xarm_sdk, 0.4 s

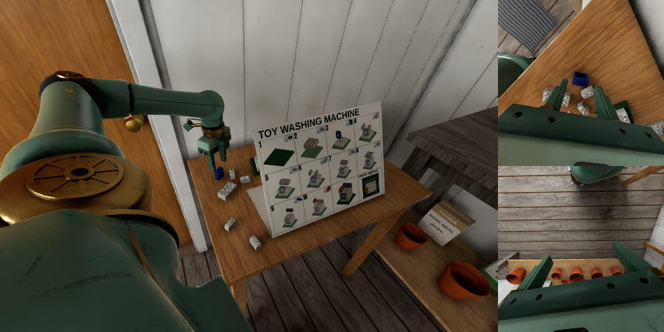R 431 -227 965, 0 0 -100, 0 100 0, 110. L 370 568 829, 1 0 -100, 91 42 1, 49. Base. Head 55 42. Camera 150 69 1296, 43 61 -67, 82 -57 0
right.set_servo_cartesian([430.5, -227.2, 965.2, -180.0, -0.1, -180.0])
right.set_gripper_position(850)
left.set_servo_cartesian([370.3, 567.9, 829.4, 179.5, -0.1, 114.6])
left.set_gripper_position(380)
base.move(0.0, 0.0, 0.0)
head.move(54.9, 41.9)

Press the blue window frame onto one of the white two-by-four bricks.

right.set_servo_cartesian([430.6, -227.4, 965.1, -180.0, 0.0, -180.0])
left.set_servo_cartesian([369.8, 565.4, 818.3, 179.5, -0.1, 114.0])
left.set_gripper_position(357)
